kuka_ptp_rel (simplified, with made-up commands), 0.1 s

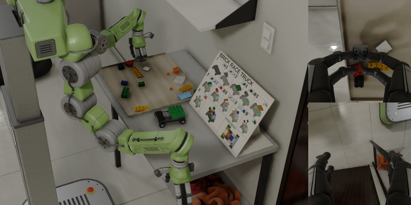R joints 55 -9 51 74 110 160 -28, 312 -529 101, 0 0 -100, 14 99 0, 126, tips 18 -74 147, 18 74 147, -18 74 147, -18 -74 147. L joints 29 32 17 49 139 121 -161, 563 461 42, 0 0 -100, -2 -100 0, 25, tips 18 22 131, 18 -20 131, -18 -14 129, -18 15 129. Torso joints 647. Base. Camera -258 -1593 1439, 32 73 -61, 91 -41 0

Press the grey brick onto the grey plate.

L: PTP_REL {A1 -0.48, A2 -1.31, A3 1.21, A4 1.07, A5 -0.92, A6 1.53, A7 -0.44}
L: GRIP(10.4)
